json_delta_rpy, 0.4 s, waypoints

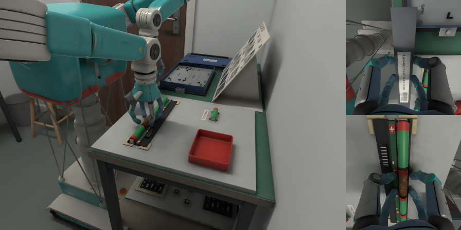R 402 -166 32, 1 0 -100, -73 69 -1, 42, tips 0 -28 123, 28 0 123, 0 27 123, -27 0 123. L 313 47 79, 0 0 -100, 69 73 0, 47, tips 0 32 123, 29 0 123, 0 -28 123, -33 0 123. Base. Camera 659 -661 385, -28 81 -52, 94 34 3

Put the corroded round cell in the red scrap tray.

{"right": {"position": {"x": -0.3, "y": 0.0, "z": 2.4}, "grip": 0.06, "thumb": {"thumb_x": 0.0, "thumb_y": 15.6, "thumb_z": 0.2}, "index": {"index_x": -17.2, "index_y": 0.0, "index_z": 0.3}, "middle": {"middle_x": 0.0, "middle_y": -16.2, "middle_z": 0.3}, "ring": {"ring_x": 16.2, "ring_y": 0.0, "ring_z": 0.3}}, "left": {"position": {"x": -0.1, "y": 0.0, "z": 0.1}, "grip": 0.25, "thumb": {"thumb_x": 0.0, "thumb_y": -33.0, "thumb_z": -17.0}, "index": {"index_x": -38.0, "index_y": 5.0, "index_z": -26.0}, "middle": {"middle_x": -5.0, "middle_y": 38.0, "middle_z": -26.0}, "ring": {"ring_x": 44.0, "ring_y": 5.0, "ring_z": -28.0}}, "base": {"forward": 0.1, "left": 0.0, "turn_left": 0.0}}
